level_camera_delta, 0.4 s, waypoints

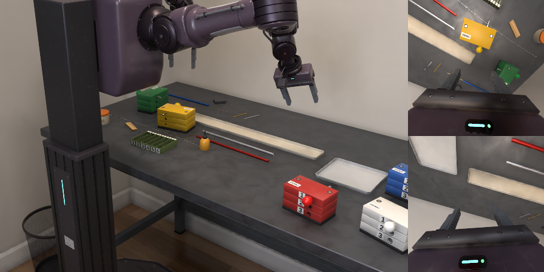R 308 512 1461, 38 88 30, -89 25 39, 75. L -77 488 1772, 0 100 -1, -97 0 23, 72. Base. Camera 1502, 0 40 92, 100 -1 0

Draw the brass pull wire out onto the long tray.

R489499570518476469488 L472524580501466500487 B500500500
